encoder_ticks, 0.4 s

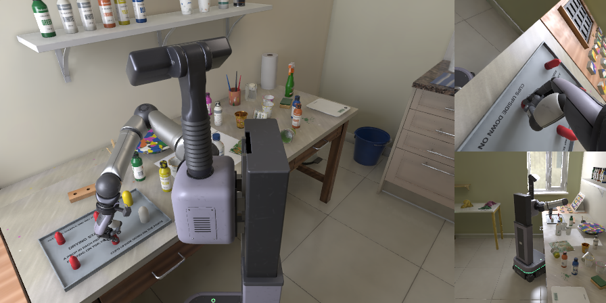R joints 108 46 63 132 -102 -62 52, 350 -49 36, -30 -22 -93, 75 54 -38, 0, tips 18 37 67, 13 47 106, 5 37 63, -9 34 55. Torso joints 659. Base. Camera -37 577 784, 3 -83 -55, -100 -2 -2
3282,2577,2768,3555,891,1339,2639,0,18,37,67,13,47,106,5,37,63,-9,34,55,659,0,0,2048

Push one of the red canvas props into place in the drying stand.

3338,2587,2803,3563,975,1307,2614,0,19,38,68,13,49,106,5,37,62,-9,34,55,659,0,0,2048
